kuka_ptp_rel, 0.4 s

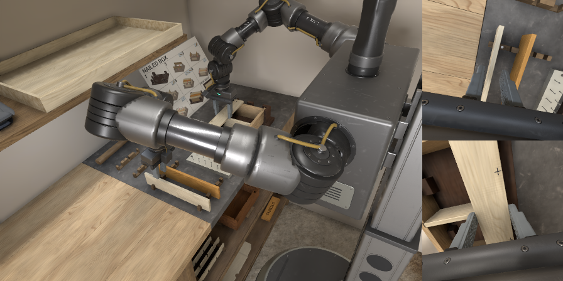R joints 108 20 -127 93 -58 15 -110, 563 -205 892, 0 0 -100, 100 4 0, 52. L joints 109 23 -125 103 -58 1 -10, 561 200 899, 17 1 -98, 4 -100 0, 26. Torso joints 705. Base. Camera -36 672 1589, 48 -62 -62, -83 -56 -9

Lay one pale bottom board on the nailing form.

R: PTP_REL {A1 0.16, A2 0.17, A3 0.04, A4 0.06, A5 -0.10, A6 0.31, A7 -0.09}
R: GRIP(63.5)
L: PTP_REL {A1 0.07, A2 0.02, A3 0.03, A4 0.17, A5 -0.04, A6 -0.06, A7 0.12}
